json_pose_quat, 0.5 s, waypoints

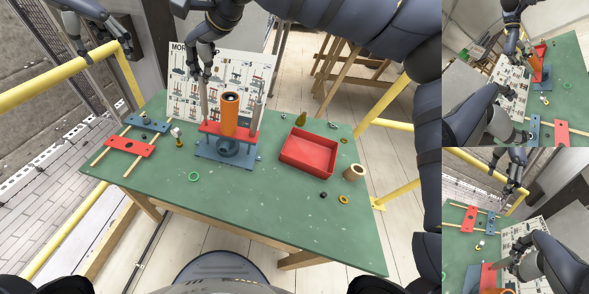R 550 50 1044, 0 0 -100, 74 67 0, 13, tips 15 32 124, 23 60 125, 5 60 125, -10 43 56, -22 42 51. L 562 279 1091, 0 -1 -100, -34 94 -1, 73, tips 15 -3 124, 24 -91 126, 7 -91 125, -10 -41 66, -22 -39 60. Base. Camera 127 0 1262, 64 0 -77, 0 -100 0
{"right": {"position": [0.550, 0.050, 1.044], "rotation": [0.001, 0.407, 0.914, -0.001], "gripper": 0.013, "thumb": [0.015, 0.032, 0.124], "index": [0.023, 0.060, 0.125], "middle": [0.005, 0.060, 0.125], "ring": [-0.010, 0.043, 0.056], "little": [-0.022, 0.042, 0.051]}, "left": {"position": [0.562, 0.279, 1.091], "rotation": [0.002, 0.172, -0.985, 0.003], "gripper": 0.073, "thumb": [0.015, -0.003, 0.124], "index": [0.024, -0.091, 0.126], "middle": [0.007, -0.091, 0.125], "ring": [-0.010, -0.041, 0.066], "little": [-0.022, -0.039, 0.060]}, "base": [0.000, 0.000, 0.000]}

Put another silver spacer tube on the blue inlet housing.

{"right": {"position": [0.550, 0.050, 0.996], "gripper": 0.000, "thumb": [0.017, 0.052, 0.117], "index": [0.022, 0.049, 0.121], "middle": [0.006, 0.051, 0.121], "ring": [-0.011, 0.043, 0.056]}, "left": {"ring": [-0.010, -0.040, 0.065]}}
